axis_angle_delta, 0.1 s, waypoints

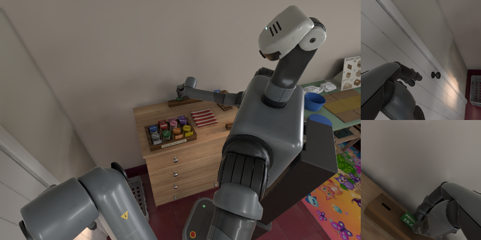R 573 -489 73, 5 -3 -100, 75 -66 6, 1, tips 16 38 125, 24 57 125, 6 55 125, -13 40 67. L 397 457 457, 0 0 -100, -100 0 0, 96, tips 17 13 122, 29 -106 123, 6 -107 125, -18 -107 121. Base. Camera 116 473 920, 30 -63 -72, -89 -45 2

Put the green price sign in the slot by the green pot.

right position: 0.0 0.1 2.3; gripper: 0.0; thumb: 0.2 1.7 -0.7; index: -0.1 -0.8 -0.3; middle: 0.0 -0.7 -0.4; ring: 0.0 0.0 -0.5
left position: 0.0 0.0 0.0
base: 0.0 0.0 0.0
